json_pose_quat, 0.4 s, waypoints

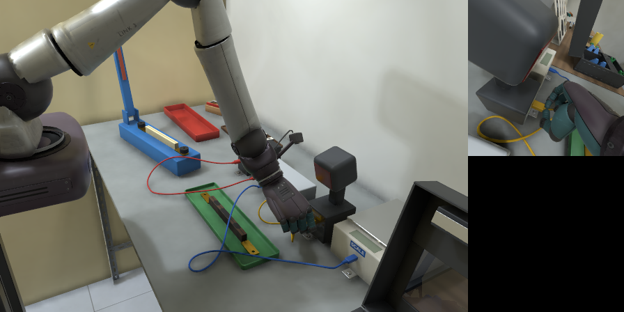R 576 -152 32, 32 2 -95, 3 -100 0, 0, tips 17 38 105, 19 53 108, 7 45 63, -10 42 56, -22 42 51. Base. Camera 127 -726 583, 38 80 -46, 90 -43 0
{"arm": {"position": [0.576, -0.152, 0.032], "rotation": [0.005, -0.986, -0.016, -0.164], "gripper": 0.000, "thumb": [0.017, 0.038, 0.105], "index": [0.019, 0.053, 0.108], "middle": [0.007, 0.045, 0.063], "ring": [-0.010, 0.042, 0.056], "little": [-0.022, 0.042, 0.051]}, "base": [0.000, 0.000, 0.000]}

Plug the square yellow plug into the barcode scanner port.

{"arm": {"position": [0.577, -0.151, 0.033], "rotation": [0.004, -0.986, -0.020, -0.163], "thumb": [0.019, 0.048, 0.100], "index": [0.021, 0.043, 0.100], "middle": [0.007, 0.044, 0.064], "ring": [-0.010, 0.043, 0.056], "little": [-0.021, 0.041, 0.051]}}
